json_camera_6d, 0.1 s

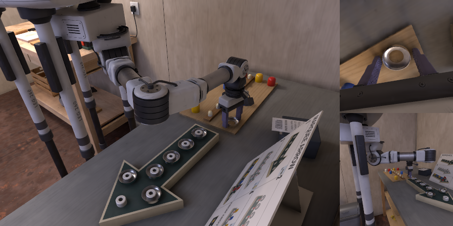R 242 30 946, 8 82 56, -81 38 -45, 64. Base. Camera 597, -7 -82 -56
{"arm": {"position": [0.242, 0.030, 0.946], "rotation": [0.583, 0.422, -0.694, -0.809, 0.382, -0.447], "gripper": 0.064}, "base": [0.000, 0.000, 0.000]}

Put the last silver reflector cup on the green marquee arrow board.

{"arm": {"position": [0.242, 0.030, 0.946], "rotation": [0.583, 0.423, -0.694, -0.809, 0.382, -0.447], "gripper": 0.024}, "base": [0.000, 0.000, 0.000]}
